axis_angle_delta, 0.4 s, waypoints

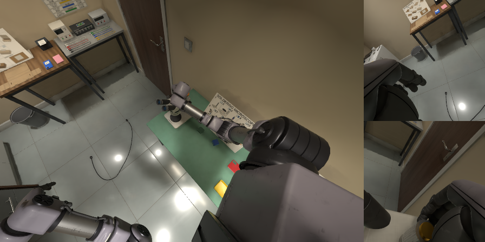R 508 -469 323, 0 0 -100, 76 -65 0, 27, tips 13 26 124, 22 68 125, 5 67 125, -12 62 121, -32 64 109. L 565 262 486, 0 0 -100, -100 0 0, 96, tips 15 12 123, 26 -105 124, 5 -106 125, -16 -106 122, -40 -102 103. Base. Head -57 66. Camera 192 -51 1057, 22 -35 -91, -84 -54 0

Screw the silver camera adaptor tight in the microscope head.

right position: 0.1 0.0 -0.2; rotation: -0.01 0.00 -1.00 48.3; gripper: 1.2; thumb: 0.4 1.8 -0.5; index: -0.1 -0.8 -0.2; middle: 0.0 -0.6 -0.2; ring: 0.0 0.0 0.0; little: 0.0 0.1 0.0
left position: 0.0 0.0 0.0
base: 0.0 0.0 0.0
